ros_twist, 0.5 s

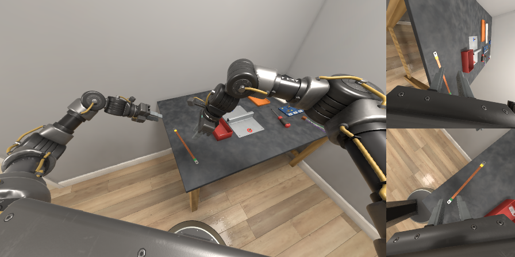R 484 70 210, -1 42 -91, 100 9 3, 30. L 604 299 155, 45 -63 -63, 1 -70 71, 30. Base. Camera 129 15 634, 66 12 -74, 18 -98 0

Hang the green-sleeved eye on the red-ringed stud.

right_twist: {linear: {x: -0.025, y: 0.007, z: -0.079}, angular: {x: -0.26, y: 0.25, z: -0.54}}
right_gripper: {position: 0.030}
left_twist: {linear: {x: 0.033, y: -0.036, z: -0.037}, angular: {x: 0.14, y: 0.34, z: 0.19}}
left_gripper: {position: 0.030}
cmd_vel: {linear: {x: 0.000, y: 0.000}, angular: {z: 0.000}}
